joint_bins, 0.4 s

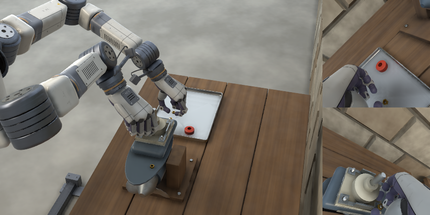R joints 114 0 -104 95 -100 92 -64, 509 75 210, 0 0 -100, 92 -40 0, 6, tips 17 32 106, 18 64 108, 6 43 74, -10 40 66, -21 39 59. L joints 64 78 -81 104 70 -39 17, 533 388 24, 0 0 -100, -96 27 0, 7, tips 18 -31 107, 18 -63 108, 6 -44 74, -10 -40 66, -22 -39 60. Torso joints 602. Base. Camera 767 -799 1012, -18 76 -62, 98 20 -3

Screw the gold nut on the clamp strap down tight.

128 141 125 137 125 125 125 11 127 128 128 128 128 128 128 128 128 128 128 128 128 128 128 128 127 128 126 130 129 126 19 128 128 128 128 128 128 128 128 128 128 128 128 128 128 128 128 128 128 128
